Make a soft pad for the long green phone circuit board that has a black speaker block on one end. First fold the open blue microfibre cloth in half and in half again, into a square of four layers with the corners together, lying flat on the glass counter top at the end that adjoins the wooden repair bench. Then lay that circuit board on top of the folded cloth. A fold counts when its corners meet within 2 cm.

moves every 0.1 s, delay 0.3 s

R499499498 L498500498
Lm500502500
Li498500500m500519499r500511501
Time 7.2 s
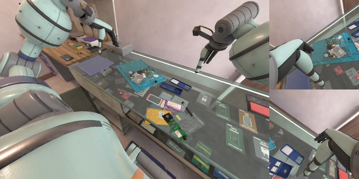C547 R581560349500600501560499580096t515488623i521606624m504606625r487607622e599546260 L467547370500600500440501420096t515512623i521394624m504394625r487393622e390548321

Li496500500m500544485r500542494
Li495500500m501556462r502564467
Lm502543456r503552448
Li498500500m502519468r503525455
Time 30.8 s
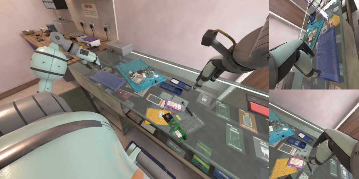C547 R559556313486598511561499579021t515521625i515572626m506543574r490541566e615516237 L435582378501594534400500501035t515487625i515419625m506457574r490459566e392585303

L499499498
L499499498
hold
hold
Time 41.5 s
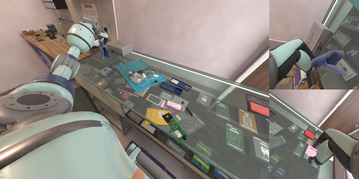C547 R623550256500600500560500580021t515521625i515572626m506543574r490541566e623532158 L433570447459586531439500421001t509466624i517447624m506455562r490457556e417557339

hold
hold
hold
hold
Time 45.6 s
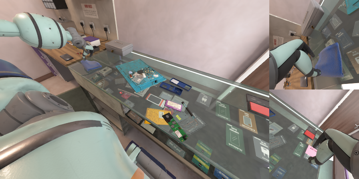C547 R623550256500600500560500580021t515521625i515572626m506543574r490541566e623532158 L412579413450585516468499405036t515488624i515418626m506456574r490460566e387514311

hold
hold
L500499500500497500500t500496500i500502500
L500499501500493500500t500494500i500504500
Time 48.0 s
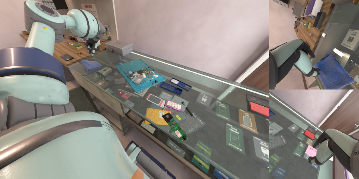C547 R623549256500600500560500580021t515521625i515572626m506543574r490541566e623532158 L414579426463587469565500424027t515482624i515424625m506456574r490460566e425517341

hold
hold
L497498495501504500500t500499500
L496498493503509499500t500496500i500504500
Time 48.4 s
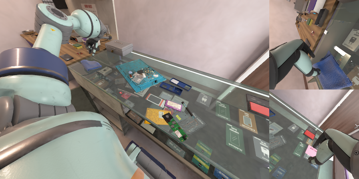C547 R623549256500600500560500580021t515521625i515572626m506543574r490541566e623532158 L414579427465588468568500427027t515482624i515424625m506456574r490460566e427517342

L493497490505512498500t500497500i500502500
L492497488506515498500t501492499i501508499m500500498r500500498
L493497487507517498500t500499500i500502500m500500499r501500500
L493498487507517498500t500498500i500503500r501500500
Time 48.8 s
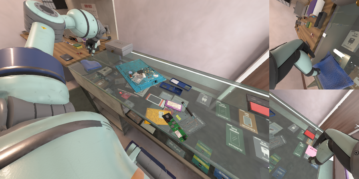C547 R623550256500600500560500580021t515521625i515572626m506543574r490541566e623532158 L413578425463589476559503419023t515480624i515426625m506456574r490460566e418515337

L491498487506517498500t500492499i500508499m500500499r500500499
L490498486505517498500t500499500i500501500m500500501r499500500e464538479
L492497487505515498500t500502500i500498500r499500501e469559481
L495498489506514498500
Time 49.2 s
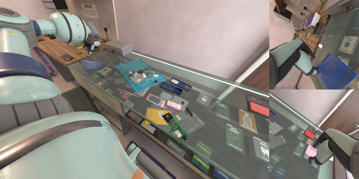C547 R623550256500600500560500580021t515521625i515572626m506543574r490541566e623532158 L410578422461592495536510407017t515476624i515431625m506457573r491460565e398521326

L495500490505514498500
L495498490506516498500e498548486
L493498489507517498500e500542485
L493499489507517498500
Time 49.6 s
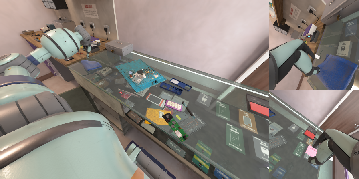C547 R623549256500600500560500580021t515521625i515572626m506543574r490541566e623532158 L409578419465593511516517403019t515477624i516429625m506457574r490460566e388553317

L493500489507517498500
L493502490507517496500
L493504490507517495500
L492506490508516494500
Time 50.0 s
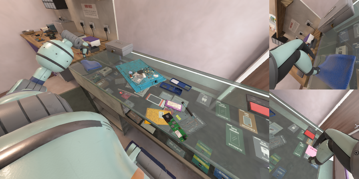C547 R623550256500600500560500580021t515521625i515572626m506543574r490541566e623532158 L406578416473592529491527404020t515477624i515429625m506457574r490460566e387573307

R499499499 L491507490508515493500
L491508490507515492500
L491509490507516492500
L491509491508516493500
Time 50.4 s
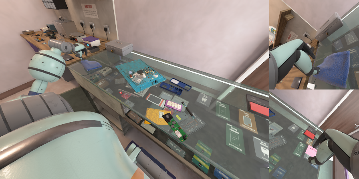C547 R623550256500600500560500580021t515521625i515572626m506543574r490541566e623532159 L404580413489589544472540413020t515477624i515429625m506457574r490460566e387583297

L491508491508515493500
L491508491508515492500
L491508492508516492500
L492508493507515493500
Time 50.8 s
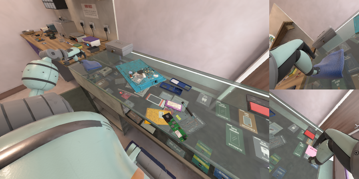C547 R623550256500600500560500580021t515521625i515572626m506543574r490541566e623532159 L401584409510583554458553426020t515477624i515429625m506457574r490460566e388589291

L493507493506513494500
L495505494505510495500
L496503496504507497500
hold
